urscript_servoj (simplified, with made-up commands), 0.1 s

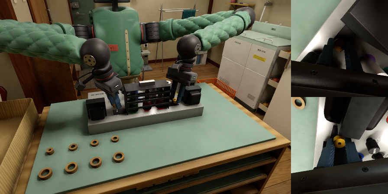R joints 108 41 -103 106 -66 77 -58, 731 -95 103, -11 22 -97, -87 -49 -1, 22. L joints 111 48 -107 115 100 -69 3, 726 149 87, 13 -22 -97, -87 -49 -1, 23. Torso joints 487. Base. Camera 1303 -129 470, -83 22 -51, 25 97 0
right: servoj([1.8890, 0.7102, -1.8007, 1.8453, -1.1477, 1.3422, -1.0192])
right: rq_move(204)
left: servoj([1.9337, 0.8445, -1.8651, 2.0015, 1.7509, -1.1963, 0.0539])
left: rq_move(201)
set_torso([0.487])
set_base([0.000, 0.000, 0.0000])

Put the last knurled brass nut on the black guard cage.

right: rq_move(232)
left: servoj([1.9323, 0.8442, -1.8690, 2.0031, 1.7438, -1.1959, 0.0557])
left: rq_move(233)
set_base([0.000, 0.000, -0.0001])
